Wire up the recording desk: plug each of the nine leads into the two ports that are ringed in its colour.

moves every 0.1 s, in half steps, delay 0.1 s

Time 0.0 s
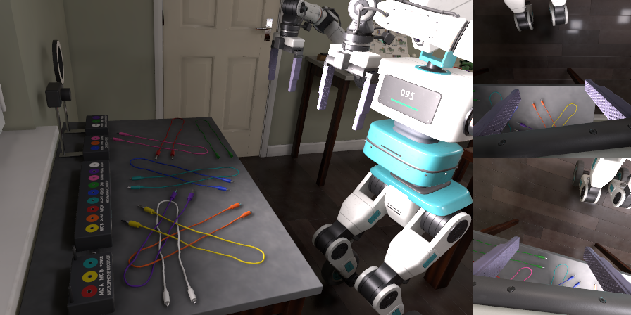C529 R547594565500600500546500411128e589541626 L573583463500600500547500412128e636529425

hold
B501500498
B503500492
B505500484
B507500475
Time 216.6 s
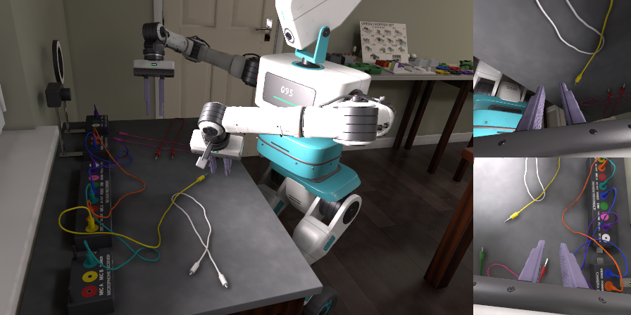C529 R440617521509591459402500478030e460580615 L500636470508582556401500514030e566566412

hold
hold
hold
B500500496
B500500484
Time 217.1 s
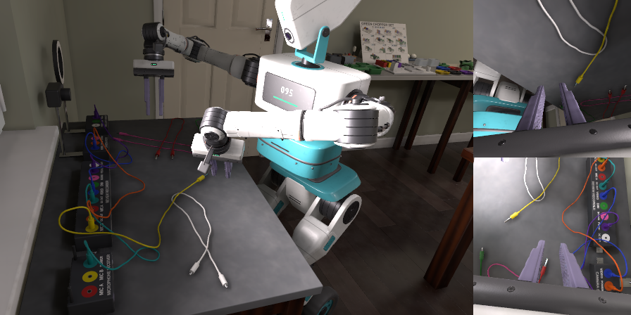C529 R440617522509591459402499478030e461580615 L501637471508582557401500514030e565566412

L500500500 B500500468
R499502503 B500500454
L499500503 B500500443
R501500502 B500500436
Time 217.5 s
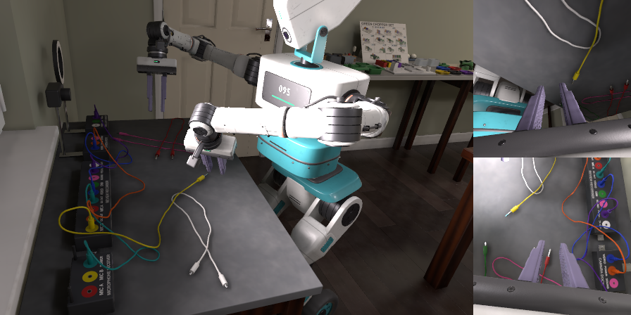C529 R440617536504591458401499489030e473580629 L494637479514582555403500525030e550566414

B500500433
B500500436
R500500500 B500500443
B500500455
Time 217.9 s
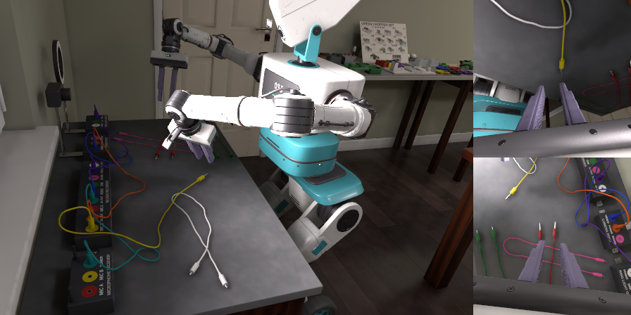C529 R443617563496591458400499509030e494581647 L485637496525582551410500544030e527566421

B500500469
R499500498 B500500485
R499500496 L501500497
hold
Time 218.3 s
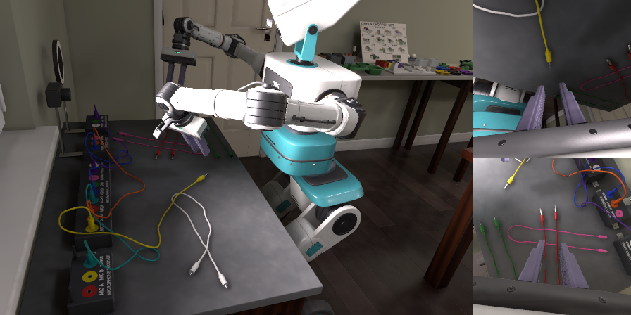C529 R446617573492591458402499517030e501580651 L483637503529582549414500551030e521566424

L499500498
hold
hold
L500520500
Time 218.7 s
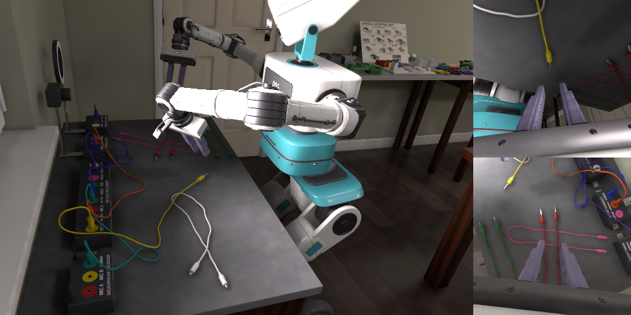C529 R446617572492591459401499517030e500580651 L483637502529582549414500551030e521566424

L500542500
L500556500500498500500
L500560500
L500560500
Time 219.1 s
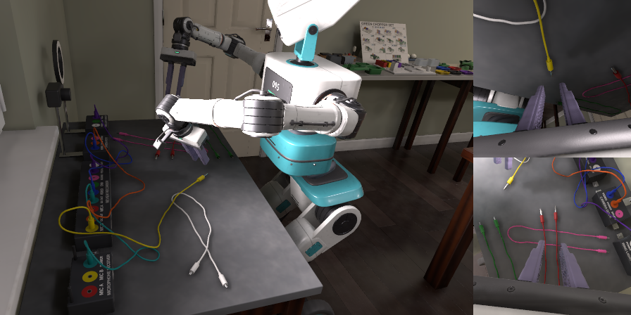C529 R446617572492591459401499517030e500580651 L483648502529582549414500550030e520572423

L498558501
L500554500
L500548500
L500536500
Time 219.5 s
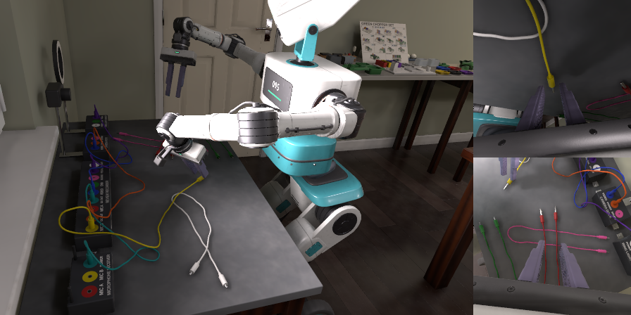C529 R446617572492591459401499517030e500580651 L483660502529582549414500550030e518579424

L500522500
L500510500
hold
L500500500500500500470
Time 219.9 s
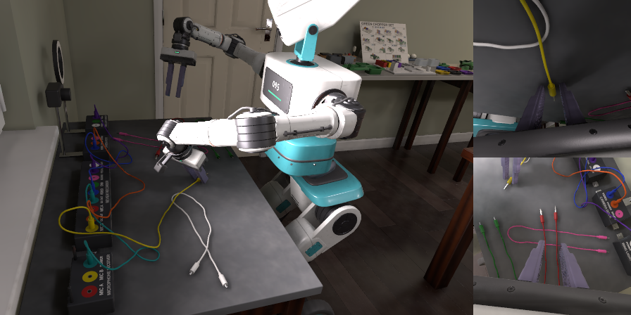C529 R446617572492591459401499517030e500580651 L483663502529582549414500550030e517580425

hold
hold
hold
hold
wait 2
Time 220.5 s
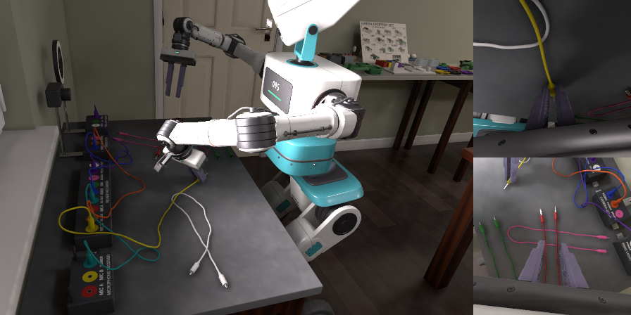C529 R446617572492591459401499517030e500580651 L483663502529582549414500550013e517580425

hold
L500482500
L499462496
L493442486496500501500
L488428468491504505500
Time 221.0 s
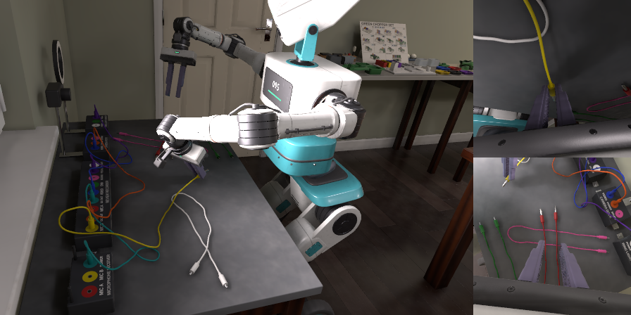C529 R446617572492591459401499517030e500580651 L482655501528583548414500550013e519576424

L478422440483510511500
L468426414474516516500
L462436397468518523500
L457446388465520526500e526436501
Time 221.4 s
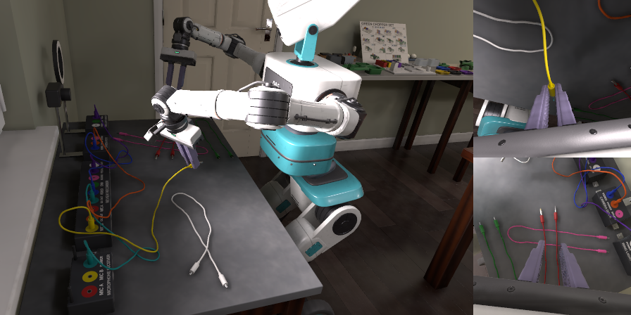C529 R446617572492591459401500517030e500580651 L476639483521593530419499559013e523562423

L455454382464520528500
L453462379462522531500
L454468376464522535500
L454474374464522537500
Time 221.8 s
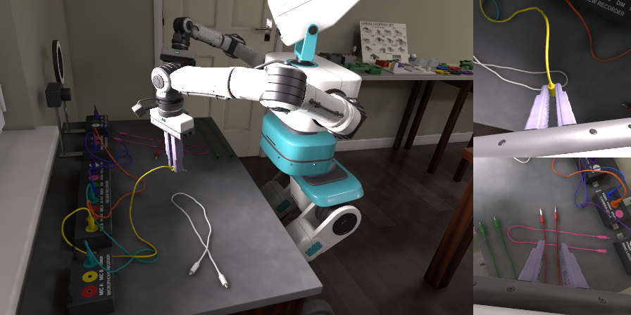C529 R446617572492591459401500517030e500580651 L466630456500600501430499572013e531552420

L452478375467522538500
L452482375467522538500e555490463
L452486375470522539500e559500459
L452492377473522542500e563518451
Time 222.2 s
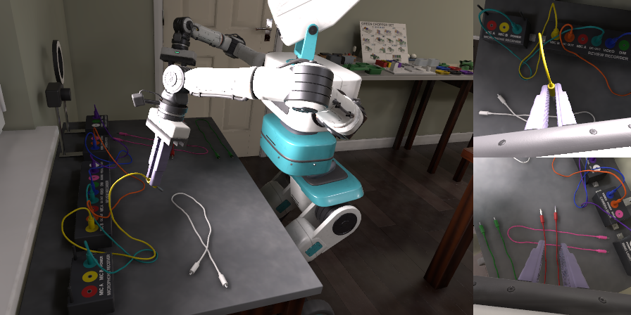C529 R446617572492591459401500517030e500581651 L455626428470593479444500583013e543550412

L453498379475520541500e563550440
L453502379477520542500e563558445
L452510381479520542500e562570449
L454514387483520540500e553574459
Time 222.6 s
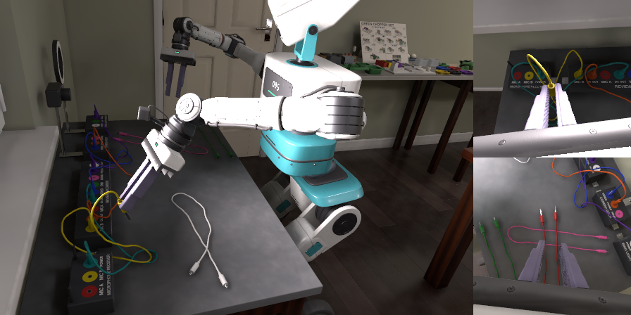C529 R446617572492591459401499517030e500580651 L445626402440575472458500591013e557563400

L459526396485516535500
L466536412489512528500
L474544441494508517500
L484548468497504510500
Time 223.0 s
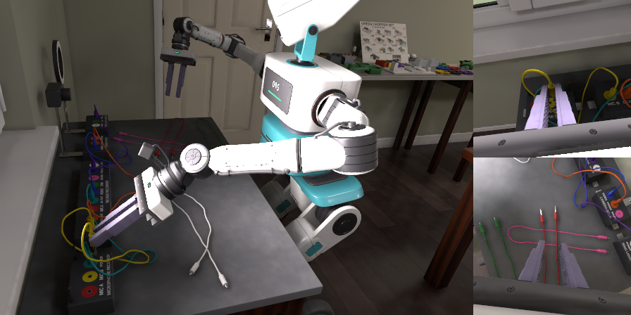C529 R446617572492591459401499517030e500581651 L438634383423558473467500594013e562574396

L491540486
L496528495
L498514501
hold
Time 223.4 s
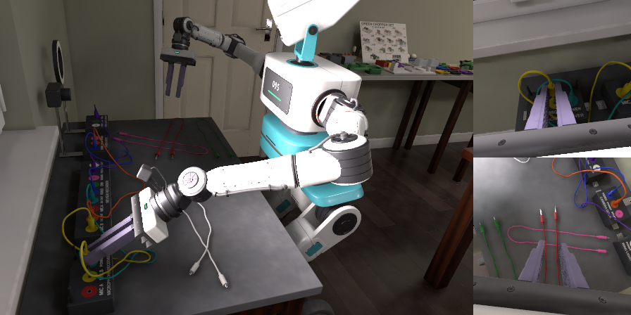C529 R446617572492591459401499517030e500581651 L436640381422557473468500595013e560578396

L500502500
hold
hold
L499506498
L501512497
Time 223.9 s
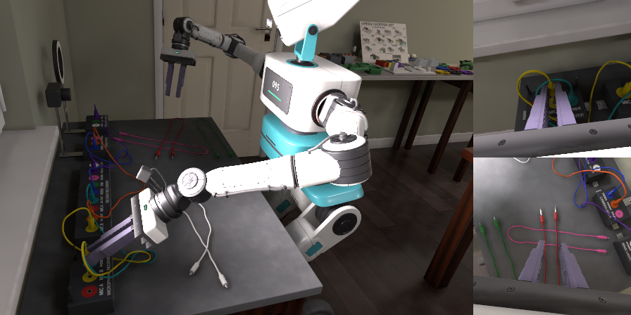C529 R446617572492591459401499517030e500581651 L436641381422557473468500595013e560578396

L502514499
L502516499
L502518499e498502501
L502518499
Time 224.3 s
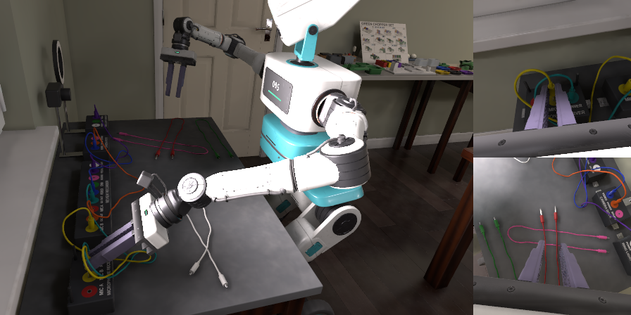C529 R446617572492591459401499517030e500581651 L437644381422557474468500595013e559579396

L502510499
L502508499
hold
hold
L502532499
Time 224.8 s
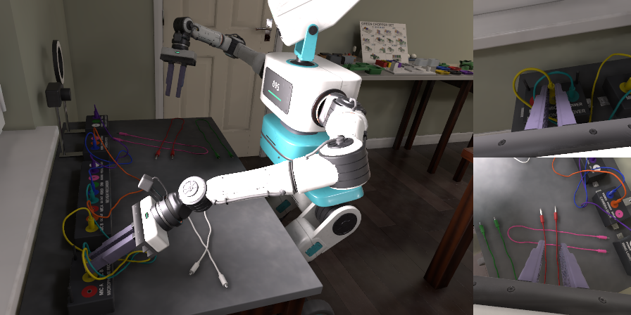C529 R446617572492591459401499517030e500580651 L437645381422556473468500595013e559580396

L504554500
L504562500
L506570500
L506558500
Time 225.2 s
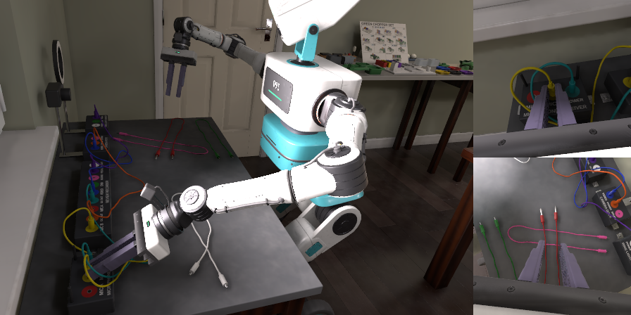C529 R447617573492591458401499517030e500580651 L436650381419553473468500595013e560586396

L506556500
L504534500
Re500502500 L502510499e484470504
L500498500e489468504
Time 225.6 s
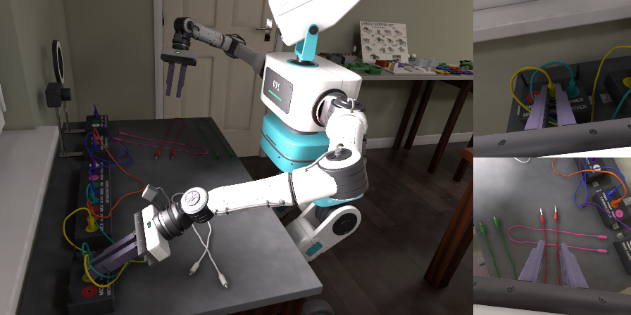C529 R446617572492591459401499517030e500581651 L436650381421555473468500595013e559584396

L499492498e492480503
L500496500
L498500501
L498502501
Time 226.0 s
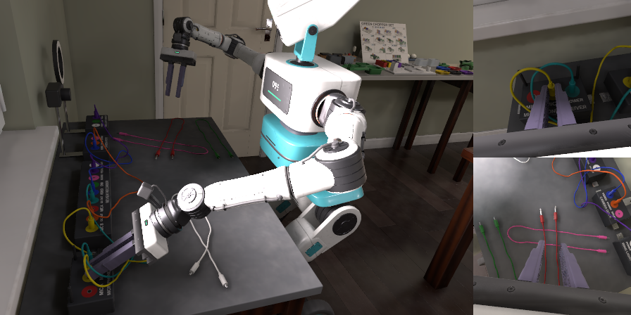C529 R446617572492591459401499517030e500581651 L436650381422557473468500595013e558582396

hold
L499502498
hold
L499502498500500500510
L499502498500500500508
hold
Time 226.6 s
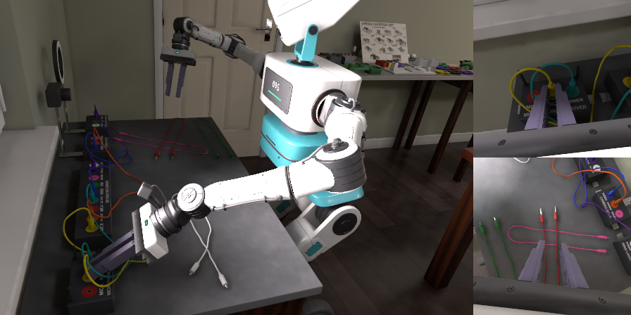C529 R446617572492591459401499517030e500581651 L436650381422557473468500595019e558582396

hold
R500500500500502500500 L501498504
R499502496502510499500 L513486506499500498500
R498504490506518500500 L524472508501500497500
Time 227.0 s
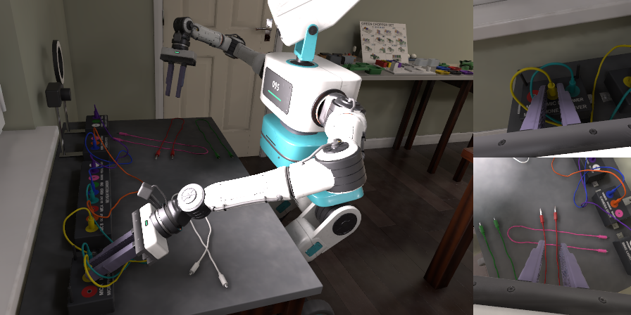C529 R446617572491591459402500520030e500581651 L437649381422557473468500595021e559581396

R497506486512528498500 L541458513502500495500
R496510484513540495500 L555446516503500490500
R496512482514550493500 L567430514503504486500
R494512479517556489500 L577418512506510481509
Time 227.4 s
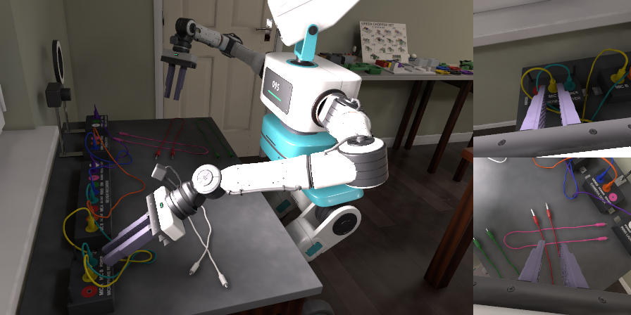C529 R445619569485595472412500548030e494579647 L449636384426562475468500595021e571575394

R495512476517560487500e447476454 L583416510507518474500
R494514477517562487500e450472452 L583416506508526469500
R494514479513560484500 L585416500506534464500
R494514479511560483500 L585426494504538460500
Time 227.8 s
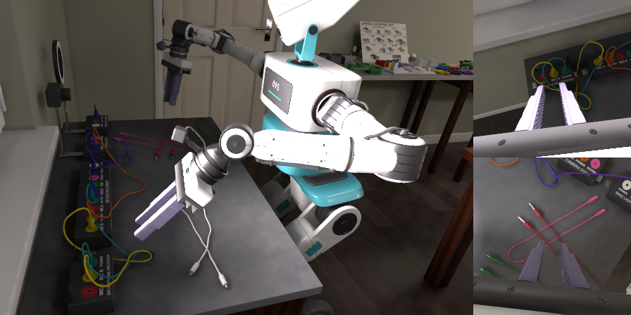C529 R444622564487599491442500582030e483573636 L468618385439578490486501599030e584572394

R494516479510562481500 L574456492503538463500
R496518478508560480500 L559492491501534468500
R496518478505560479500 L535518491501520480500
R494516479503560480500 L515528494501506491500
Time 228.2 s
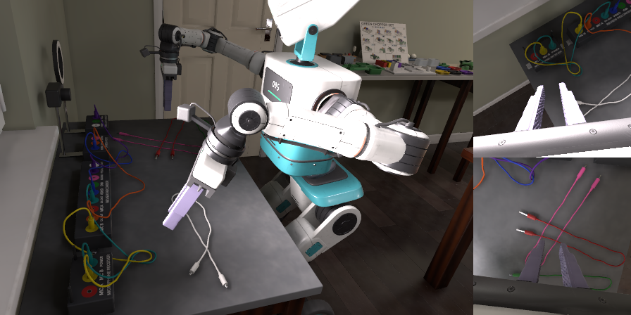C529 R443626559501600501485499599030e475572624 L480614383456590504510500600030e582569395

R496516478499560481500 L505520496
R496518478497560480500 L500508500
R494518479494560479500e494504489
R494518479493560481500
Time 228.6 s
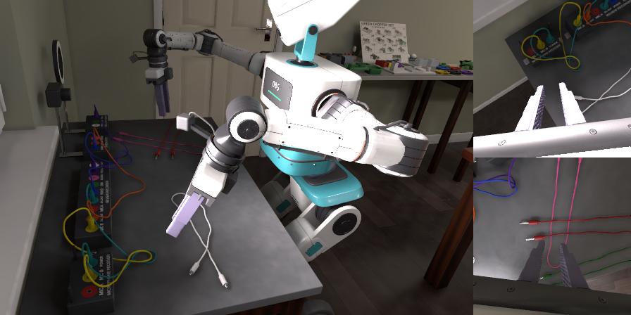C529 R442630554517598495531499595030e472573619 L481617383458590504510500600030e582570394

R496518478491560482500
R496520478489560483500
R494522479486560484500
R494522479484560487500
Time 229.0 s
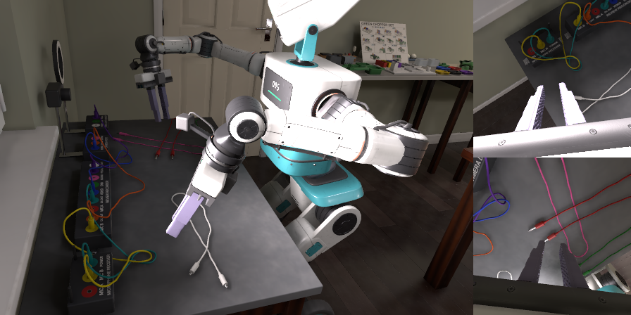C529 R441634549524595478571499571030e472577622 L481617383458590504510500600030e582570394

R494524477483560487500
R495526476481560490500
R496532478480560492500
R494534479479558495500
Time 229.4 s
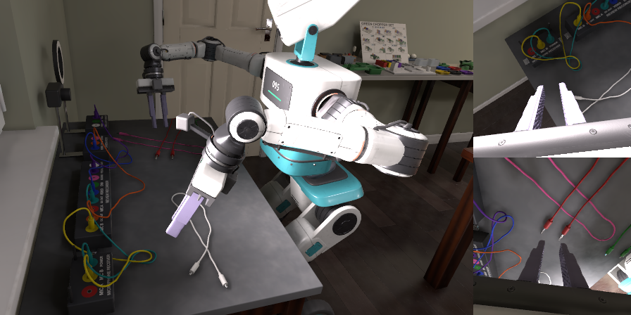C529 R440640544515588455595499531030e478582631 L481617383458590504510500600030e582570394

R494538479482552496500
R495542481484542497500
R497542486491526499500
R498534494496512500500
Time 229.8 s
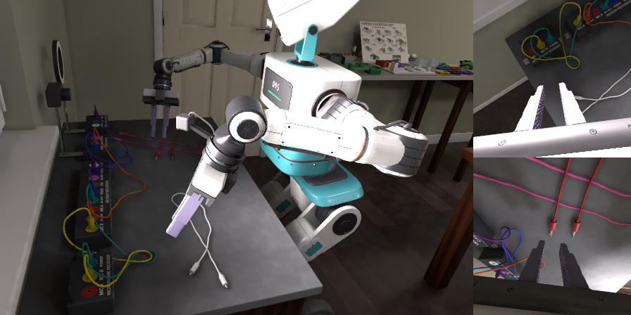C529 R439649540501582443600499500030e483586637 L481617383458590504510500600030e582570394

R499520498498504501500
hold
hold
hold
R499518503500498500500
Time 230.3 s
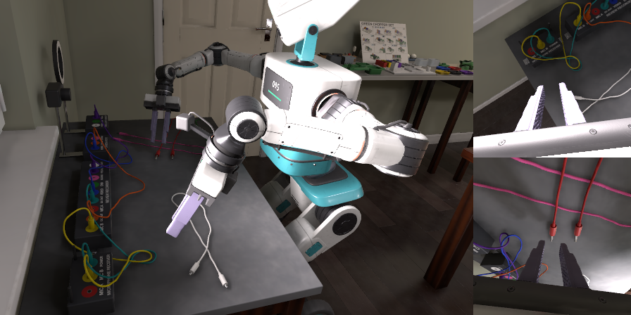C529 R439652540500582442600499499030e484587638 L481617383458590504510500600030e582570394

R498536505500496500500
R498544505e497504497
R499540503e496506495
R498530501e496508495
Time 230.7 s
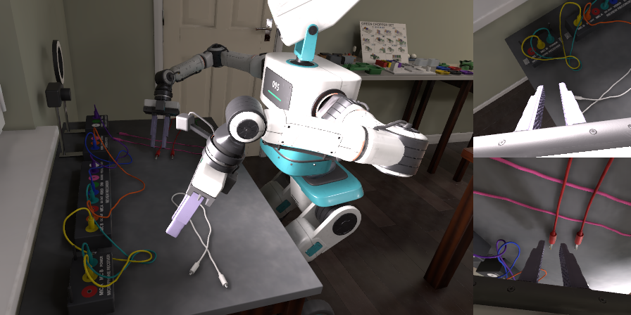C529 R438659541501582442600499500030e483589637 L481617383458591504510500600030e582570394

R498520501
R500510500
hold
hold
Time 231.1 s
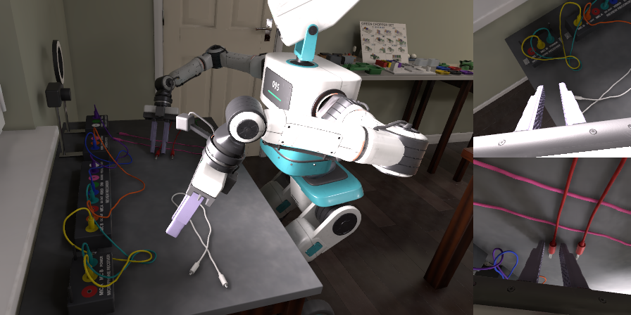C529 R438663541501582442600500500030e483590637 L481617383458590504510500600030e582570394

R501500502500498500470
hold
R500500500
hold
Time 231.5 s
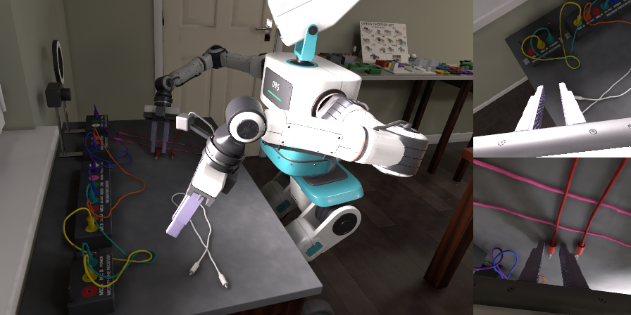C529 R438663541501582442600500501030e483590637 L481617383458590504510500600030e582570394

hold
hold
hold
hold
R500482500
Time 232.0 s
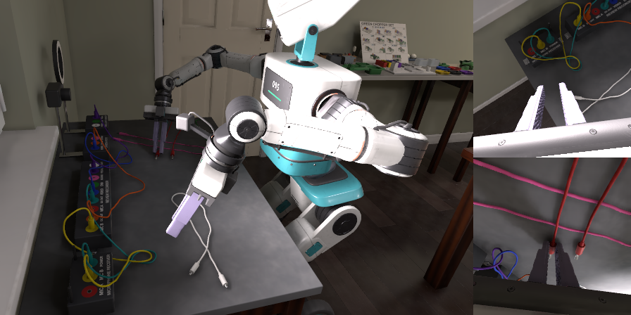C529 R438663541501582442600500501013e483590637 L481617383458590504510500600030e582570394

R499460498
R497438486504494500500
R493428470511484500500
R490424448522468502500
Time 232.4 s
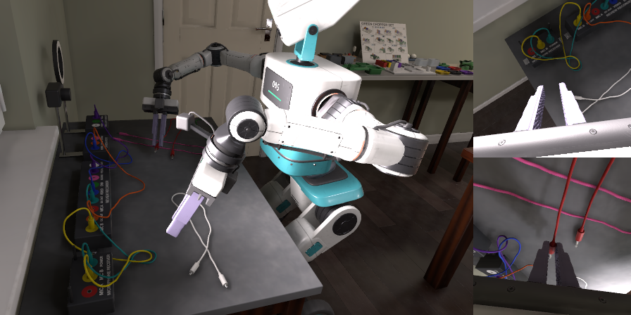C529 R437651538504584445600500507013e480586633 L481617383458590504510500600030e582570394

R486428428531452503500
R484440421535446508500
R484454421535446513500
R486462422532446518500
